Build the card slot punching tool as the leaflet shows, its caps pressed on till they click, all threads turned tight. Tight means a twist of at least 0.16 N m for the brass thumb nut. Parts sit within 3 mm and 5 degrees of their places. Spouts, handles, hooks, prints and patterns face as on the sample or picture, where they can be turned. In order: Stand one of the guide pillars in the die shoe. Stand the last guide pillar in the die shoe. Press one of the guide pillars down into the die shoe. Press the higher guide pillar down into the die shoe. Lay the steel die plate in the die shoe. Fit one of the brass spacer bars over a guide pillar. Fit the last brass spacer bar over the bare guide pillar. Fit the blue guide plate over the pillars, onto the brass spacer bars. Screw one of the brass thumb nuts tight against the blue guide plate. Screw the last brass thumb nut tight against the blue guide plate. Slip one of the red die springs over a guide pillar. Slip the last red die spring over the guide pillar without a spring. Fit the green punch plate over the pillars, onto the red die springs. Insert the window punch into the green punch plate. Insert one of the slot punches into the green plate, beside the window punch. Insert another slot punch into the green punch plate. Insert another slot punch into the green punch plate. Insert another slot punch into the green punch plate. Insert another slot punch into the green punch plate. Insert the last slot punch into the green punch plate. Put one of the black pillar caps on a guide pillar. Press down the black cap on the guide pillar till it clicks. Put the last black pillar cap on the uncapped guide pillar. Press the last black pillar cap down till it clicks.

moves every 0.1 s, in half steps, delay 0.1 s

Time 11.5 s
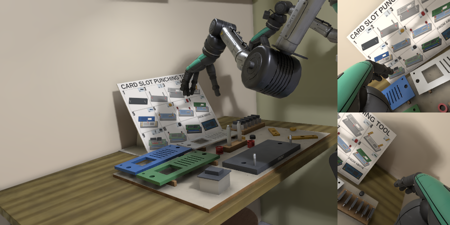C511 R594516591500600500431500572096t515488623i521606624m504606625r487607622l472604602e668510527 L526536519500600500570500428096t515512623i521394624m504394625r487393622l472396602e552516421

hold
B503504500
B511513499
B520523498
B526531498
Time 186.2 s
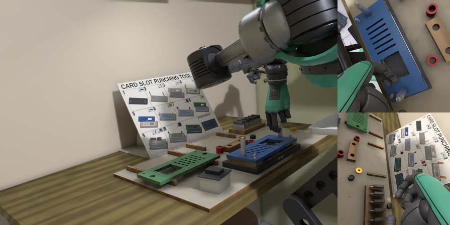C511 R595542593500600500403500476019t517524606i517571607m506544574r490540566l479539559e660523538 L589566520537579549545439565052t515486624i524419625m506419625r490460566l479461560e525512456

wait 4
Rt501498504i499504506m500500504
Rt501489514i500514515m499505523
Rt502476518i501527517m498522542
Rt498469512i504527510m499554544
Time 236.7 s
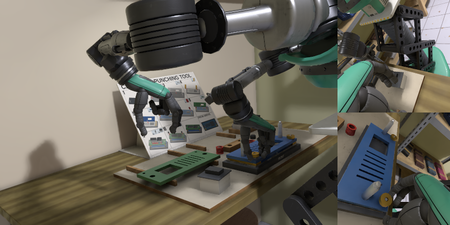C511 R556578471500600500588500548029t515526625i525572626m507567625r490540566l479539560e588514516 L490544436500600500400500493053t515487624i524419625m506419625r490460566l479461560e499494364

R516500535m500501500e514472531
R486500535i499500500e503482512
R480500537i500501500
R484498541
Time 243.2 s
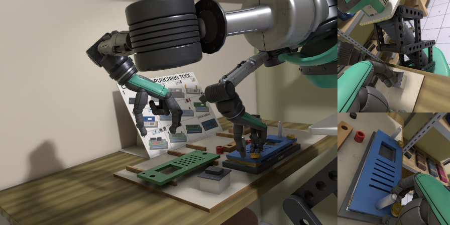C511 R553577478500600501588500548028t516527624i524567625m507572626r490540566l479539560e587507519 L490544436500600500400500493053t515487624i524419625m506419625r490460566l479461560e499494364

R518500453m499494498e499532482
R529500482e508506506
R538500519i499493499m499500500e515476534
R517498538m500501500e507458530
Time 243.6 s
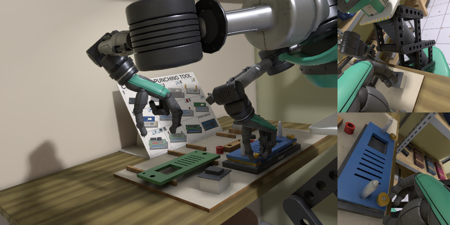C511 R558578472499600501588500548026t515526624i524568625m506567625r490540566l479539560e589510519 L489544436500600500400500493053t515487624i524419625m506419625r490460566l479461560e499494364

R488500536i500499500e494458511
R480498537i500501500e494460508
R483500540t505503500e502472511
R474500518t506506500e495498496
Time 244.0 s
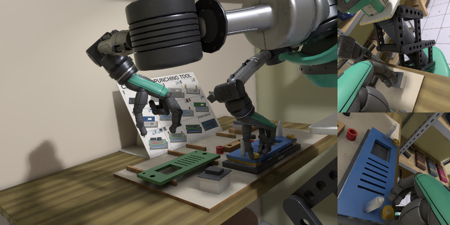C511 R557577478499600500588501548031t511521625i524567625m506568625r490540566l479539560e588504521 L490544436500600500400500493053t515487624i524419625m506419625r490460566l479461560e499494364

R463498490t504507499e486526475
R483500470t501502499e492542474
R510500460t499500500e504542485
R519500452e503540482
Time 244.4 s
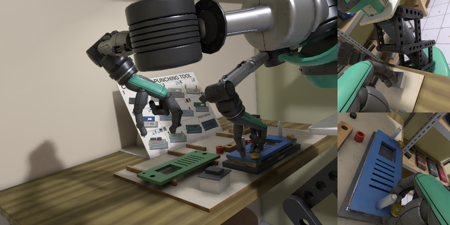C511 R552577478500600501588500547028t516527624i524568625m507572626r490540566l479539560e587507519 L490544436500600500400500493053t515487624i524419625m506419625r490460566l479461560e499494364

R518500453m499494499e499530482
R529500482i499494499m500497500e508506506
R540500517i498491499m500499500e515476534
R518500536i499497500e509458532
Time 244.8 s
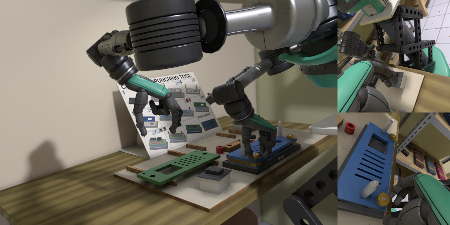C511 R557578471500600500588500548027t515526625i524570626m506567625r490540566l479539560e588513517 L490544436500600500400500493053t515487624i524419625m506419625r490460566l479461560e499494364

R488500536m500501500e494458511
R478498539i500501500e494460508
R483500540e502472511
R473500520t507506499e495496496
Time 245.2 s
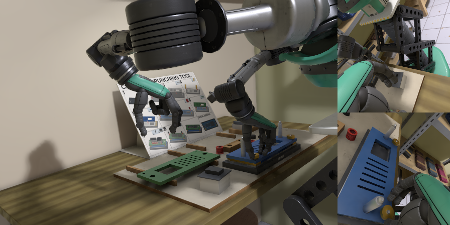C511 R557578478499600500588501548031t509521625i523567626m506568625r490540566l479539560e588504521 L490544436500600500400500493053t515487624i524419625m506419625r490460566l479461560e499494364

R464500491t506507499e488526476
R486500475t502502499e494538481
R516498475t499500500e502516497
R522500481e503500502
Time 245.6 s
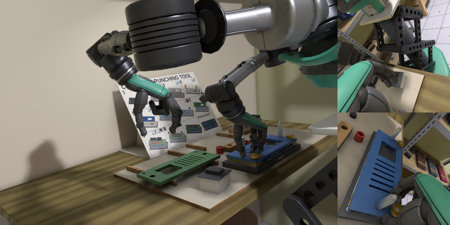C511 R553578479500600500588500547027t517527624i523567625m507571626r490540566l479539560e587507519 L490544437500600500400500493053t515487624i524419625m506419625r490460566l479461560e499494364

R510498493m500496499
Rm500499500
hold
R500500500500496500500
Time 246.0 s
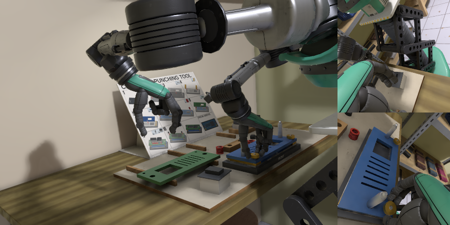C511 R555578476499600500588500548026t515526624i523567625m506567625r490540566l479539560e587507519 L490544436500600500400500493053t515487624i524419625m506419625r490460566l479461560e499494364

R501502498500476500500t500504499i500498499m500498499r500500499l500501499e501514496
R501504498500456500500t500501500i500499500m500499500r500500499e502516497
R501502498500446500500t500503500i500499500m500498500e502514497
R501500498500446500500t500506498i500497499m500497499r500500498l500500498e501506498
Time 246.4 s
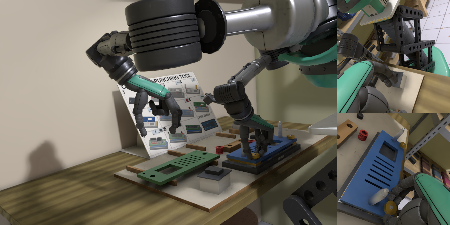C511 R556578476500600500579500561023t515528624i523566625m506566625r490540566l479539559e588509519 L490544436500600500400500493053t515487624i524419625m506419625r490460566l479461560e499494364

R500500500500466500500t500499500i501500500m500501500r500500501l500500501
R500500500500488500500r500500501
Rt499496501m500502501
hold
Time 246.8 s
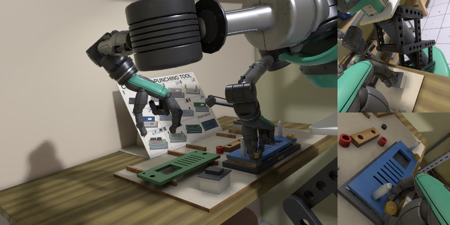C511 R556578476500600500561500579023t515528624i524567625m506567625r490540566l478539559e588510519 L490544436500600500400500493053t515487624i524419625m506419625r490460566l479461560e499494364

Rt500501500i499497500m500498500
Rt500505500i499495500m500495500
R500498500502502501500m500495500
R500498500502514501500i500501500m500500499
R498500499500530500500t501505499i500496499m500496498e501504498
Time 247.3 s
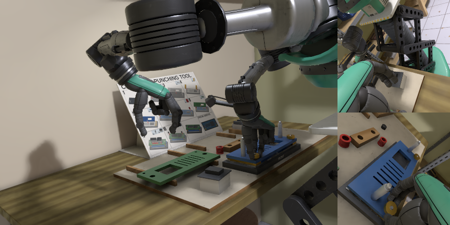C511 R556578476499600501562500578021t515529624i524565626m506565626r490540566l478539560e588510519 L490544436500600500400500493053t515487624i524419625m506419625r490460566l479461560e499494364

R500500500498538499500t502518494i499489497m499490496r500500498l501500498
R500500500500538500500t504529488i497482494m499484494r500500497e499494502
R500500500500538500500t505532486i497482493m499484493l501500497e495484504
R500500500500538500500t506532486i497481493m500484493r500500497e495480504
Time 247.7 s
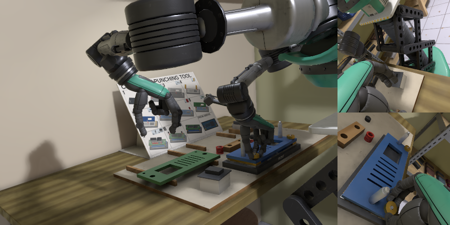C511 R555578476499600501579500562017t513532624i524564625m506563625r490540564l479539558e588510519 L489544436500600500400500493053t515487624i524419625m506419625r490460566l479461560e499494364

R500498500500538500500r500500497l500500498e498480506
R500498500500538500500r500500497l500500498e500482507
R500500500499538502500t509532486i495483494r500500497l500500498
R500498500497538500500
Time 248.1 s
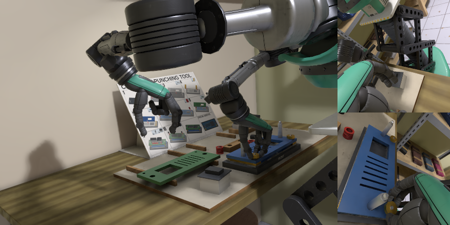C511 R555578476500600501593500538015t511532624i526562625m507564625r490540561l479540556e587506520 L490544436500600500400500493053t515487624i524419625m506419625r490460566l479461560e499494364

R501498498498538499500t511532485r500501497l500501498e512504511
R500500500500538500500
R500500500500538500500
R500498500499538502500t513532485i496482493m498483492r499501499l500501498
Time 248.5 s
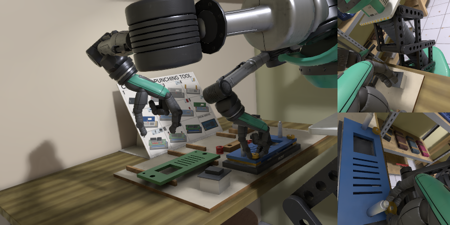C511 R555578477500600500599500511015t510532623i525562625m507564625r490541558l479540553e589507522 L489544436500600500400500493053t515487624i524419625m506419625r490460566l479461560e499494364

R500500500499538502500
R500500500500536500500
R500498500500524500500t514532485r500501499
hold
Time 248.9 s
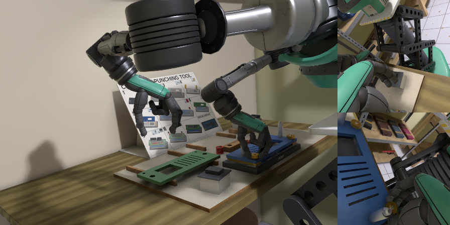C511 R555578477500600500599500484015t510533623i526562625m505563625r490542557l478541551e593509525 L490544436500600500400500493053t515487624i524419625m506419625r490460566l479461560e499494364

hold
Rt512525490i496486495m500487495
Rt504509498i498495499m500496499
Rt500499500i500501500m500501500
Rt500499500i500501500
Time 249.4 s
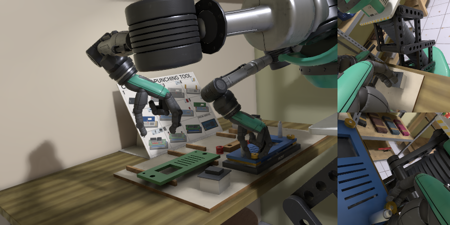C511 R555578477500600500598500481016t510532623i525562626m506564625r490542556l478541551e593510525 L490544436500600500400500493053t515487624i524419625m506419625r490460566l479461560e499494364

Rt501499500i500502500m500501500
Rt501498500i500502500m500502500
Rt501497500i500503500m500503500
hold
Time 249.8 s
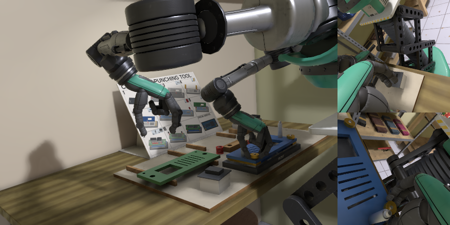C511 R555578477500600500598500480023t510529624i526566626m506567625r490542556l478541551e593510525 L490544436500600500400500493053t515487624i524419625m506419625r490460566l479461560e499494364

R500500500500496500500t502498500m500501500r500499502l500499501
R501500498500474500500t503499501i499500500m500498500r500499504l500499503
R501500498500450500500t503499501m500498500
R501500498500438500500t503500501i499500500r500499506l501499506e474480478
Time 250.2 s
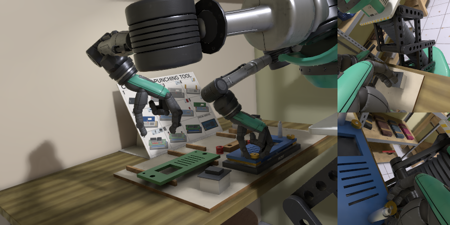C511 R555578476500600500600500493025t512527624i525567626m506567625r490541559l478540553e593509524 L490544436500600500400500493053t515487624i524419625m506419625r490460566l479461560e499494364

R501500498500436500500t502500500i499500500m501500500l501499504
R501498498500436500500r500499505l500500503
R500500500502436501500r500500502l500500502e491508486
R500500500502436501500r500500502e497520490
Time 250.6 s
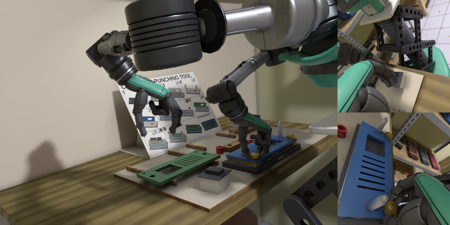C511 R555578476499600500592501539025t515527624i524567626m506567625r490540565l478540558e588506520 L490544436500600500400500493053t515487624i524419625m506419625r490460566l479461560e499494364

R501500498500436500500e500518493
R501498498501442498500e500510497
R501498498502448501500e491480496
R501500498502460501500e478444493
